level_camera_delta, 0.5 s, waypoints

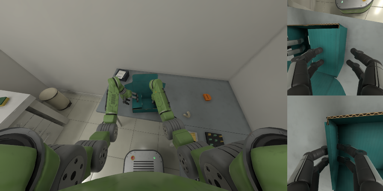R 130 755 445, 17 98 1, -98 17 -2, 3, tips 18 -9 144, 18 9 143, -18 10 141, -18 -8 144. L -92 707 437, 41 91 2, -91 41 -4, 72, tips 18 48 147, 18 -40 146, -18 -39 146, -18 40 147. Base. Head 0 55. Camera 795, 0 82 57, 100 0 0

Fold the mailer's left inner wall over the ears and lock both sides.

R500502500500500503497t500524485i500469482m500475486r500531480 L516502501500500500459t500476497i500529494m500528494r500470493 B500500500
